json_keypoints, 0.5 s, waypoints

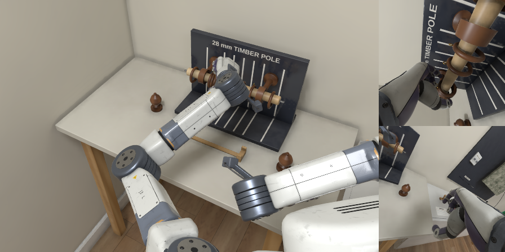R 368 82 183, 29 -18 -94, 79 -51 34, 43, tips 15 7 119, 15 86 120, 6 44 74, -10 40 66, -21 39 59. L 708 388 188, 35 60 -72, -93 13 -34, 42, tips 15 -7 125, 15 -86 126, 6 -43 74, -9 -40 66, -22 -39 60. Base. Camera -138 130 866, 65 28 -71, 38 -93 -2
{"right": {"points": [333.5, 103.5, 295.7, 343.4, 97.9, 172.2, 393.2, 65.8, 193.7], "thumb": [15.3, 7.0, 119.5], "index": [15.0, 86.4, 120.0], "middle": [6.4, 43.7, 73.9], "ring": [-9.7, 40.1, 65.6], "little": [-21.5, 39.2, 59.4]}, "left": {"points": [666.2, 316.4, 274.8, 678.9, 392.0, 177.4, 736.7, 384.2, 198.7], "thumb": [14.6, -7.5, 124.7], "index": [14.7, -85.9, 125.8], "middle": [6.3, -43.3, 74.3], "ring": [-9.5, -39.9, 65.7], "little": [-21.7, -38.8, 59.6]}, "base": [0.0, 0.0, 0.000]}

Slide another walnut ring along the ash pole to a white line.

{"right": {"points": [333.7, 103.0, 295.7, 343.6, 97.3, 172.1, 393.4, 65.2, 193.7], "thumb": [15.2, 7.3, 119.5], "middle": [6.4, 44.0, 73.6], "little": [-21.3, 39.3, 59.4]}, "left": {"points": [670.1, 314.9, 264.9, 683.2, 390.5, 167.7, 740.2, 383.0, 188.8], "thumb": [14.6, -9.0, 124.7], "index": [14.7, -84.5, 125.8], "middle": [6.4, -43.4, 73.5], "little": [-21.6, -38.7, 59.6]}, "base": [0.0, 0.1, 0.000]}
